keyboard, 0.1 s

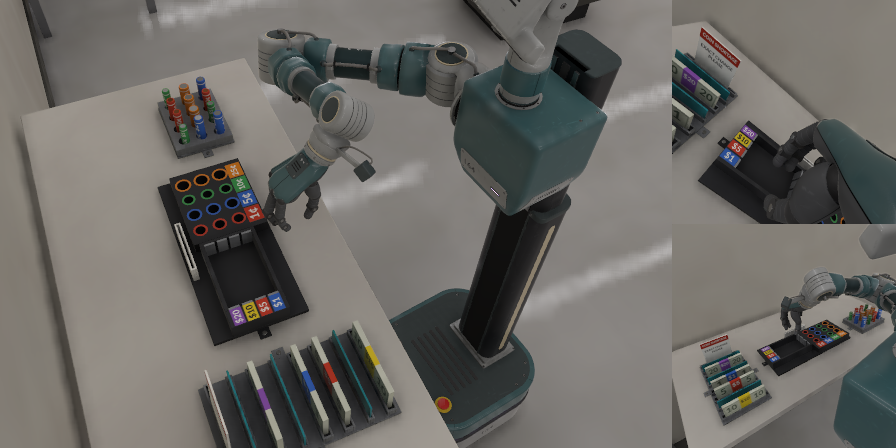R -65 957 756, -3 100 -1, -89 -3 -46, 33, tips 15 21 124, 24 67 126, 6 71 125, -10 40 66, -21 39 60. Base. Camera 1179, 1 79 61, 100 -1 0

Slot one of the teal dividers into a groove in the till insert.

> d9 f9 s19 x15 thumb 0 3 0
